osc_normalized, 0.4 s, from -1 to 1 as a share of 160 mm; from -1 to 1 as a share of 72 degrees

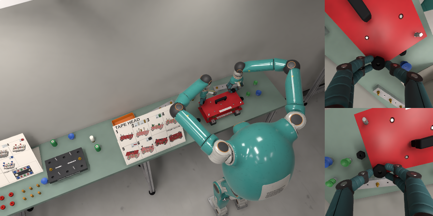R 495 -154 976, 0 0 -100, 21 98 0, 24, tips 0 -20 145, 12 21 147, -12 21 146. L 492 93 976, 1 2 -100, -77 64 0, 24, tips 0 21 145, 12 -20 146, -12 -21 147. Base. Camera -489 721 2639, 52 -18 -83, -38 -93 -4

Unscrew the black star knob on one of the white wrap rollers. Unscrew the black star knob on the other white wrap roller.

[0.011, 0.003, -0.001, -0.002, 0.002, 0.600, 0.88, 0.000, 0.051, -0.023, 0.000, -0.048, -0.017, 0.000, -0.047, -0.012, 0.000, -0.009, 0.001, -0.012, -0.009, 0.597, 0.87, 0.000, -0.025, -0.008, 0.000, 0.020, -0.004, 0.000, 0.021, -0.007, 0.000, 0.000, 0.000]
